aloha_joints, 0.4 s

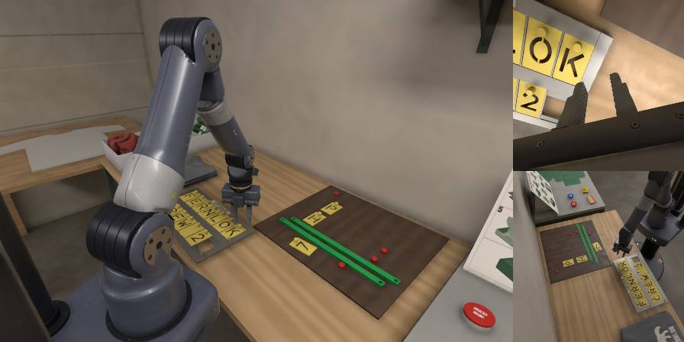R joints 0 42 104 1 35 -17, 446 2 80, 0 1 -100, 28 -96 -1, 32. Torso joints 549. Base. Camera -200 -370 625, 80 40 -45, 44 -90 -1
[0.000, 0.725, 1.808, 0.011, 0.612, -0.293, 0.29, 0.549, 0.000, 0.000, 0.000]

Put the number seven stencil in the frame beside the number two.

[0.122, 0.753, 1.748, 0.010, 0.640, -0.713, 0.29, 0.549, 0.000, 0.000, 0.000]
